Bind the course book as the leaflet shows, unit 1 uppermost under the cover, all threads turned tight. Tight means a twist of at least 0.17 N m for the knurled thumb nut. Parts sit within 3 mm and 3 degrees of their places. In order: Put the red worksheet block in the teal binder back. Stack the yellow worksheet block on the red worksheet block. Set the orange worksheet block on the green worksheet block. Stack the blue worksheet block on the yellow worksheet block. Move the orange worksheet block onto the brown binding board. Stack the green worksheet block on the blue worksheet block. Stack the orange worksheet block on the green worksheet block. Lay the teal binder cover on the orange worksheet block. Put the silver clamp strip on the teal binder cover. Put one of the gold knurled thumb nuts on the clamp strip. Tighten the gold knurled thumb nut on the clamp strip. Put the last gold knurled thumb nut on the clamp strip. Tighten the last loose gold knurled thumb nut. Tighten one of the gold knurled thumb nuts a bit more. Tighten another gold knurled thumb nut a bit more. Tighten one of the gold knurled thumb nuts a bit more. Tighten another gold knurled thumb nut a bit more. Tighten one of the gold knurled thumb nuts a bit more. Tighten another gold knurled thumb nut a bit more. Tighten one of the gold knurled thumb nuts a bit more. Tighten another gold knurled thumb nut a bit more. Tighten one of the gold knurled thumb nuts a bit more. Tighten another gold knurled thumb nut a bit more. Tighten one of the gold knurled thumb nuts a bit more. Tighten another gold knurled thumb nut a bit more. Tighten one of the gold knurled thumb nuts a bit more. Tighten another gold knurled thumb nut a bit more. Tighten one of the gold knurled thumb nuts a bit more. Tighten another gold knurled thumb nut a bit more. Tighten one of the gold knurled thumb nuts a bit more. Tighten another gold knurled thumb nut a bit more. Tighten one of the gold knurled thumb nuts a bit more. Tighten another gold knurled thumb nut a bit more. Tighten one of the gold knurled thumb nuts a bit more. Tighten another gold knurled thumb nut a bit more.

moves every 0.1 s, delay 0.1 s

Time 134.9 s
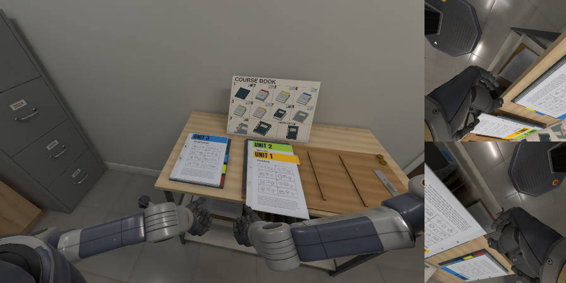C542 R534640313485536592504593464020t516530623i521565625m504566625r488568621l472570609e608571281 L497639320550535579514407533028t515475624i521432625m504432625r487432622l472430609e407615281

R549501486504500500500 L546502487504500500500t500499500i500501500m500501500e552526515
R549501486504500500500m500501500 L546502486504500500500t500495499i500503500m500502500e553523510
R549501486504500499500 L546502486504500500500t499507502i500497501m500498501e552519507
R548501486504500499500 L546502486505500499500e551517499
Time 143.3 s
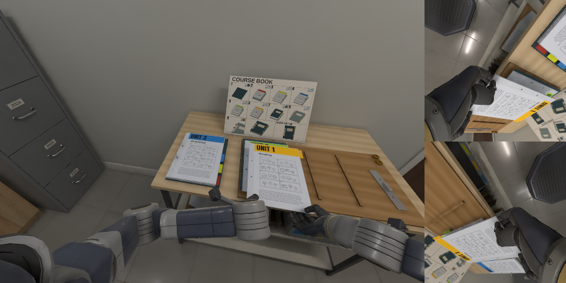C542 R574628318485527595505596474000t522567604i521576627m503575628r488578622l472580609e629561229 L539628325550527582513404523000t522433604i521424626m505424627r487422622l472420609e453620299

L503499498501499499500 B500448500
L502499499 B500443500
B500441500
B500441500
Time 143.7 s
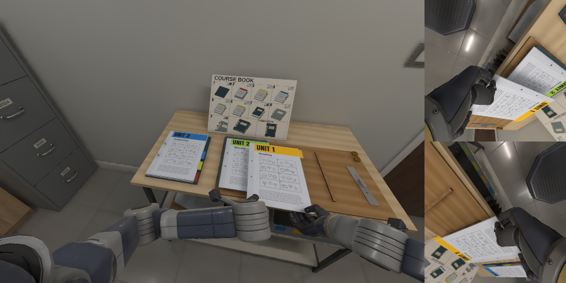C542 R573628318485527595505596474000t522567604i521576627m503575628r488578622l472580609e628561229 L538628325550526583513404523000t522433604i521424626m505424627r487422622l472420609e453620299

B500444500
B500449500
B500456500
B500465500
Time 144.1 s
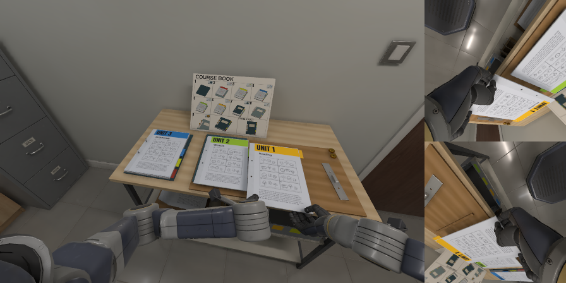C542 R573628318485527595505596474000t522567604i521576627m503575628r488578622l472580609e628561230 L538628325550526583514404523000t522433604i521424626m505424627r487422622l472420609e452620299

B500476500
B499488500
hold
hold
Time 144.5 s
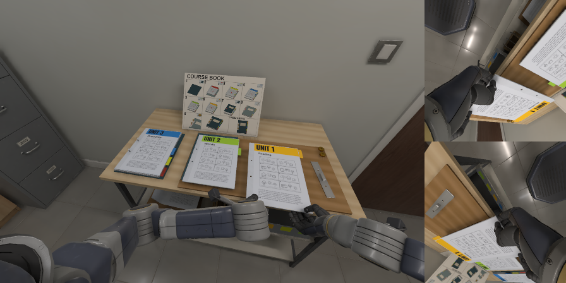C542 R572628319485527595505596474000t522567604i521576627m503575628r488578622l472580609e628561230 L537628325550526583514404523000t522433604i521424626m505424627r487422622l472420609e451620299

hold
hold
hold
hold
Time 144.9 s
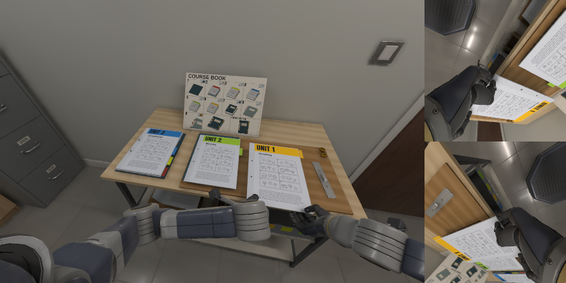C542 R573628318485527595505596474000t522567604i521576627m503575628r488578622l472580609e628561229 L538628325550526583514404523000t522433604i521424626m505424627r487422622l472420609e453620299

hold
hold
R493501502500500500500 L493501502
R489505504499500500500 L489505504499500499500
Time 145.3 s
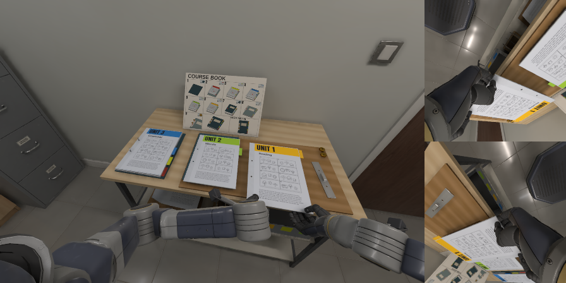C542 R572629319485527595505596474000t522567604i521576627m503575628r488578622l472580609e629562231 L537628326550526583514404523000t522433604i521424626m505424627r487422622l472420609e452620299

R495513503 L495514502498499499500
R504520500499500501500 L504520500
R508520497 L508519498
R507516497 L506516497
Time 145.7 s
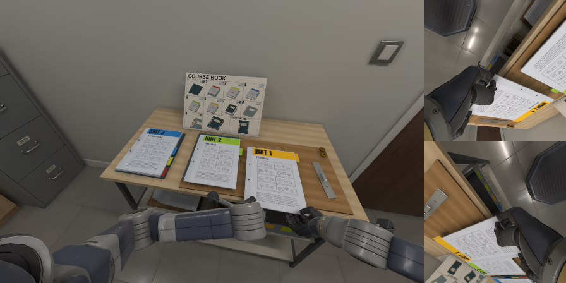C542 R573636319485529595505596472000t522567604i521576627m503575628r488578622l472580609e629567232 L538636326549528582514404525000t522433604i521424626m505424627r487422622l472420609e450622296

R503510498 L502510498
R500505499 L499505499
L498502500
R499500499
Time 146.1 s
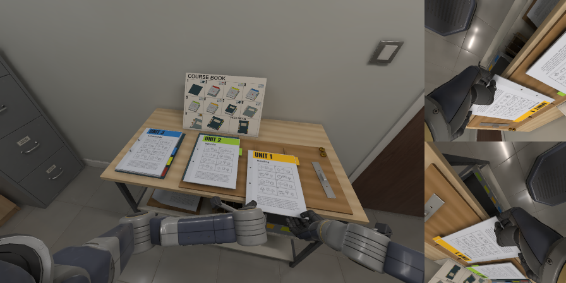C542 R574639319485529595505596472000t522567604i521576627m503575628r488578622l472580609e628569231 L539639326549528582513404525000t522433604i521424626m505424627r487422622l472420609e450623295

hold
hold
R500499499500500499500t503514483i500489499m500488497 L499499500500500500500t503486483i500512498m500511497r500501500
Rt501505495i500496500m500496500 Lt501495495i500504500m500504500r500501500
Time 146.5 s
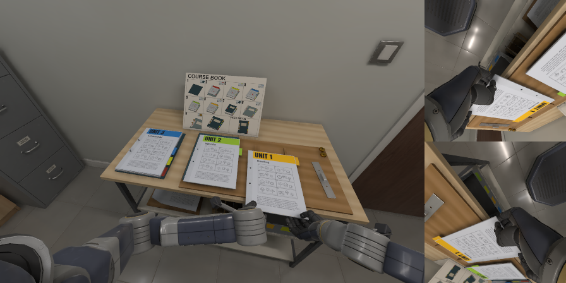C542 R574639319485529594505596471000t522567605i521576627m503575628r488578622l472580609e628569232 L539639326549529582514404525000t522433604i521424626m504424627r487422622l472420609e450623295

Rt500499500i500501500m500501500r500501500l500501500 Lt500501500i500499500m500499500r500499500l500499500
Rt500498501i500502500m500502500r500503500l500503500 Lt500502501i500498500m500498500r500498500l500497500
Rt500497501i500503500m500504500r500504500l500504500 Lt500503501i500497500m500497500r500497500l500496500
Rt500497501i500504500m500504500r500505500l500505500 Lt500503501i500496500m500496500r500496500
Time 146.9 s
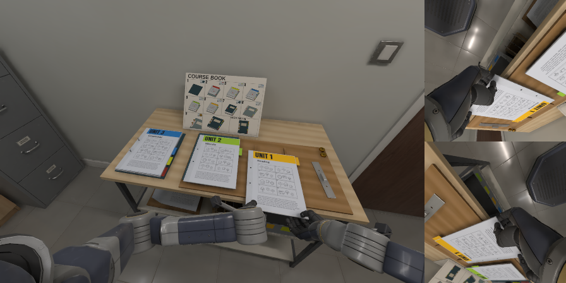C542 R574639319485529595505596472000t522565606i521579627m503577628r488581622l472583609e628569231 L539639326549528582514404525000t522435605i521421626m504422627r487420622l472417609e450623295

Rt496474513i500506498m501505498r500507500l500507499 Lt496528514i500494499m500495499r500494500l501496500
Rt495466516i500503498m501500498r499503499l501504500 Lt495534517i500497499m500498499r500497500
Rt496470513i500499499m500496498r499499499l501499500 Lt495534514i500502499m500503498r501501500l501500500
Rt497478507i500494500m500495499r500495499l500498500 Lt497522507i500506500m500506499r501505500l499501500
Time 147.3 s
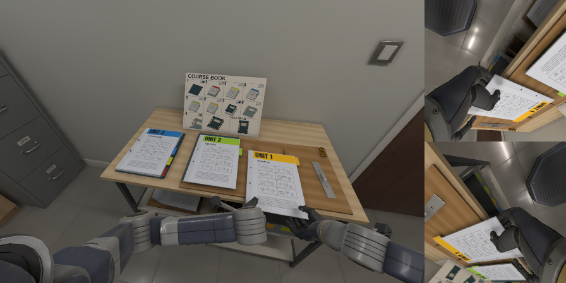C542 R574639319485529595505596472032t517534621i521583625m504579626r488585622l472588609e628569231 L539639326549528582513404525033t517467622i521418625m504419626r487416622l473413610e450623295

Rt498486503i500493500r500494500l500496500 Lt498513503i500507500r500507500l500504500
Rt499491502m500497499r500493500l500494500 Lt499507501m500504500r500507500l500507500
R498500500t499495501i500497500l500495500 L499500499t500504500r500504500
Rr500497500l500495500 Ll500504500
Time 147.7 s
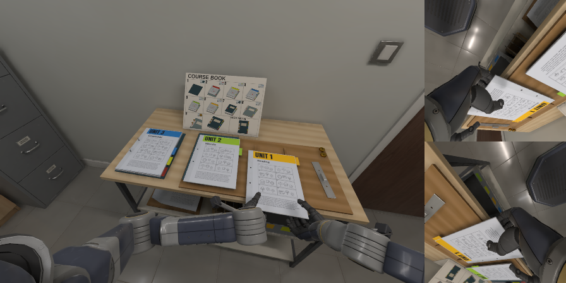C542 R574639319485529595505596472040t515521624i521576625m504576625r488578621l473582609e628569231 L539639326549528582514404525040t515479624i521424626m504424625r487423622l473419610e450623295

R499500499l500496500 L499500499
R499501496t500499500 L498501496t500501500
R497503491 L497503491
R495502479 L495502480
